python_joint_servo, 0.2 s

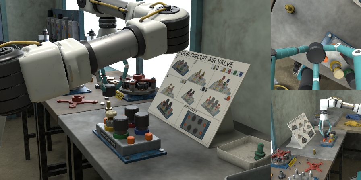R joints 112 3 -77 105 104 -100 -165, 474 168 146, 0 0 -100, -3 -100 0, 39, tips 0 -25 198, 22 13 199, -23 14 199. Torso joints 202. Camera -18 -870 433, 48 84 -25, 87 -50 0
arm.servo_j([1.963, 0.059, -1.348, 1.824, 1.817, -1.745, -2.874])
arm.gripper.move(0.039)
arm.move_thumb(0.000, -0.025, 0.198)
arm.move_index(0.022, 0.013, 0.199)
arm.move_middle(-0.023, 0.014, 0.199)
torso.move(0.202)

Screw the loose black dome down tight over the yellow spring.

arm.servo_j([1.960, 0.189, -1.309, 1.999, 1.866, -1.757, -2.872])
arm.gripper.move(0.024)
arm.move_thumb(0.000, -0.010, 0.194)
arm.move_index(0.001, 0.000, 0.192)
arm.move_middle(-0.003, 0.002, 0.192)
